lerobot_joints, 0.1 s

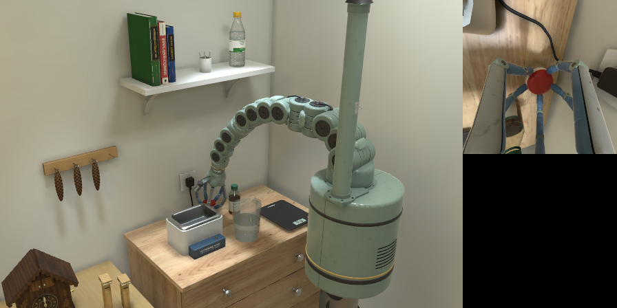R joints -9 29 0 12 -8 8 62, 699 85 55, 35 -1 -94, 65 -72 25, 53, tips 0 -33 191, 32 -10 191, 18 25 190, -20 28 191, -32 -10 191. Torso joints 369. Camera -853 1168 1072, 73 -57 -38, -61 -79 0
{"j1.pos": -9.4, "j2.pos": 29.1, "j3.pos": 0.2, "j4.pos": 11.9, "j5.pos": -8.4, "j6.pos": 8.4, "j7.pos": 61.8, "grip.pos": 29, "thumb_x.pos": 0.0, "thumb_y.pos": -33.1, "thumb_z.pos": 190.9, "index_x.pos": 31.5, "index_y.pos": -10.2, "index_z.pos": 190.8, "middle_x.pos": 18.2, "middle_y.pos": 25.0, "middle_z.pos": 190.2, "ring_x.pos": -20.1, "ring_y.pos": 27.6, "ring_z.pos": 191.0, "little_x.pos": -32.0, "little_y.pos": -10.4, "little_z.pos": 191.3, "t1.pos": 369.3}

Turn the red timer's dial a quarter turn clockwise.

{"j1.pos": -17.8, "j2.pos": 29.8, "j3.pos": 4.7, "j4.pos": 10.8, "j5.pos": -14.7, "j6.pos": 9.7, "j7.pos": 75.5, "grip.pos": 21, "thumb_x.pos": 0.0, "thumb_y.pos": -12.3, "thumb_z.pos": 184.5, "index_x.pos": 2.7, "index_y.pos": -0.6, "index_z.pos": 180.6, "middle_x.pos": 2.9, "middle_y.pos": 3.9, "middle_z.pos": 182.0, "ring_x.pos": -1.7, "ring_y.pos": 2.5, "ring_z.pos": 180.8, "little_x.pos": -2.0, "little_y.pos": -0.7, "little_z.pos": 181.0, "t1.pos": 369.2}
